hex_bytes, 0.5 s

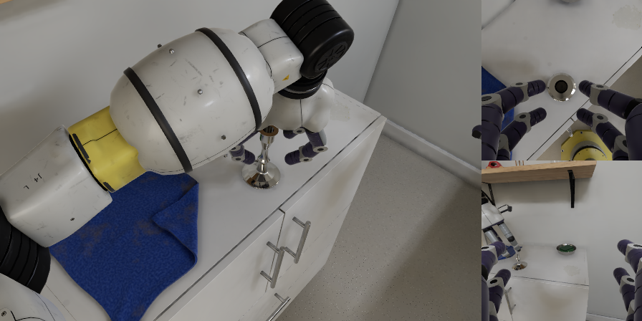R 547 476 680, -85 7 52, 52 0 85, 202, tips 29 -117 235, 29 116 235, -29 116 235, -29 -116 235. L 103 598 618, -2 94 35, 100 0 6, 60, tips 29 43 235, 29 -42 234, -29 -42 234, -29 42 234. Camera 728, 5 72 69, 100 -7 0

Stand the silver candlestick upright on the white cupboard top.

8008008008008008000008008008008008008008008008008008008007E580283A800800800C538007A67FC8008837F78008757F780077C7F7
